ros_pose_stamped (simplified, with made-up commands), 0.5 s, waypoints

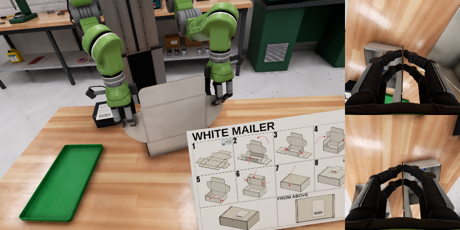R 484 -179 191, 0 0 -100, -96 28 0, 0, tips 18 -6 146, 18 7 146, -18 7 146, -18 -6 145. L 524 128 193, 0 0 -100, 100 3 0, 0, tips 19 6 146, 18 -6 145, -18 -6 146, -18 6 146. Base. Camera 999 -190 601, -74 23 -63, 38 92 -10
right_pose: {position: {x: 0.4836, y: -0.1795, z: 0.1910}, orientation: {x: 0.600, y: -0.800, z: -0.001, w: 0.001}}
right_gripper: {position: 0.0000}
right_thumb: {thumb_x: 0.0183, thumb_y: -0.0055, thumb_z: 0.1457}
right_index: {index_x: 0.0184, index_y: 0.0067, index_z: 0.1460}
right_middle: {middle_x: -0.0184, middle_y: 0.0068, middle_z: 0.1458}
right_ring: {ring_x: -0.0184, ring_y: -0.0055, ring_z: 0.1454}
left_pose: {position: {x: 0.5238, y: 0.1278, z: 0.1926}, orientation: {x: 0.695, y: 0.719, z: -0.002, w: 0.001}}
left_gripper: {position: 0.0000}
left_thumb: {thumb_x: 0.0186, thumb_y: 0.0063, thumb_z: 0.1456}
left_index: {index_x: 0.0184, index_y: -0.0059, index_z: 0.1454}
left_middle: {middle_x: -0.0184, middle_y: -0.0059, middle_z: 0.1462}
left_ring: {ring_x: -0.0184, ring_y: 0.0064, ring_z: 0.1457}
base: {forward: 0.0000, left: 0.0000, turn_left: 0.000}

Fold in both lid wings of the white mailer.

right_pose: {position: {x: 0.4582, y: -0.1613, z: 0.1915}, orientation: {x: 0.286, y: -0.958, z: 0.000, w: 0.000}}
right_thumb: {thumb_x: 0.0184, thumb_y: 0.0203, thumb_z: 0.1288}
right_index: {index_x: 0.0184, index_y: -0.0303, index_z: 0.1191}
right_middle: {middle_x: -0.0184, middle_y: -0.0295, middle_z: 0.1196}
right_ring: {ring_x: -0.0184, ring_y: 0.0293, ring_z: 0.1205}
left_pose: {position: {x: 0.4949, y: 0.1172, z: 0.1925}, orientation: {x: 0.406, y: 0.914, z: 0.001, w: 0.001}}
left_thumb: {thumb_x: 0.0186, thumb_y: -0.0202, thumb_z: 0.1284}
left_index: {index_x: 0.0184, index_y: 0.0286, index_z: 0.1201}
left_middle: {middle_x: -0.0184, middle_y: 0.0320, middle_z: 0.1185}
left_ring: {ring_x: -0.0184, ring_y: -0.0301, ring_z: 0.1191}
base: {forward: 0.0000, left: 0.0002, turn_left: 0.000}
